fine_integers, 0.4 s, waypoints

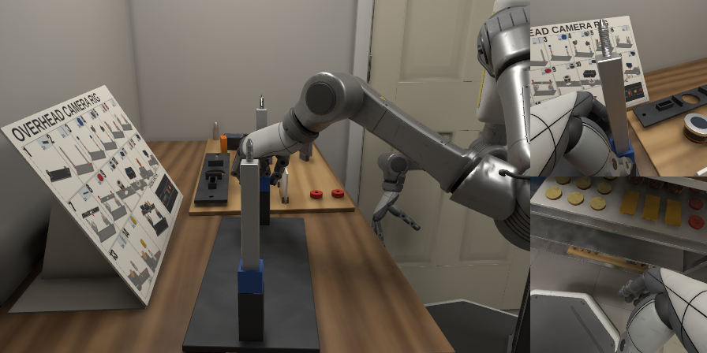R 300 -20 556, -62 1 -78, 73 36 -58, 104, tips 9 -10 133, 25 112 135, 7 113 135, -11 113 131. L 429 577 904, 26 -39 -88, -83 -55 0, 24, tips 15 -30 134, 27 -69 136, 8 -70 135, -11 -46 60. Base. Camera 7 1220 1177, 51 -79 -33, -84 -54 0
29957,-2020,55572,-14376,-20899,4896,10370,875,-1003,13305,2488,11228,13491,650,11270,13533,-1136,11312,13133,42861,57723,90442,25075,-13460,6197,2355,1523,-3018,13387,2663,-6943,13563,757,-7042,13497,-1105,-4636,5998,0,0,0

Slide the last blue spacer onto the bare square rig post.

29954,-2015,55575,-14375,-20899,4894,10370,876,-993,13308,2491,11221,13493,655,11266,13535,-1140,11305,13136,42845,57753,89669,25084,-13464,6195,835,1723,-5219,12687,2383,-5860,13161,676,-6045,13100,-1103,-4581,6021,-2,4,1
